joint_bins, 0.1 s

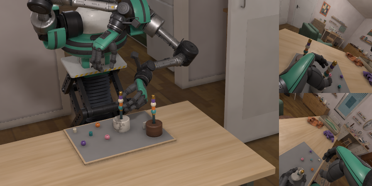R joints 141 15 -120 86 105 -107 133, 514 -116 265, -1 0 -100, 20 -98 0, 31, tips 15 23 124, 24 70 125, 6 70 125, -10 41 66, -22 39 60. L joints 54 36 -63 111 19 -37 114, 546 -71 113, 15 -89 -42, -98 -17 1, 40, tips 15 -19 124, 24 -74 125, 7 -74 125, -10 -41 63, -22 -40 58. Torso joints 217. Base. Camera 2057 -626 884, -84 35 -41, 40 91 -4

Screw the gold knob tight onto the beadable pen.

128 128 128 128 128 128 128 83 128 128 128 128 128 128 128 128 128 128 128 128 128 128 128 127 137 130 133 133 131 126 106 128 128 128 128 128 128 128 128 128 128 128 128 128 128 128 128 128 128 128
